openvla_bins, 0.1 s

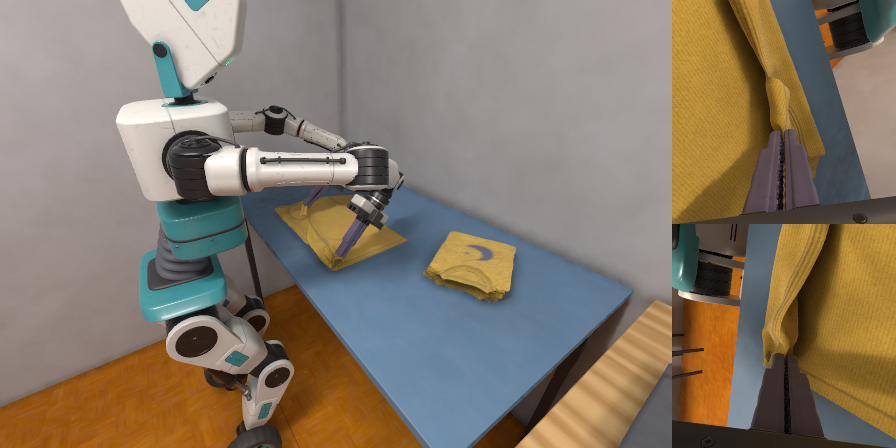R 16 83 893, -56 83 4, 63 38 68, 2. L -108 -79 1146, -66 70 26, -73 -51 -45, 4. Base. Camera 555, -4 -87 -50

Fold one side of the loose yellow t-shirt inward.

129 128 129 128 128 128 0 130 129 130 127 130 130 6 128 128 128
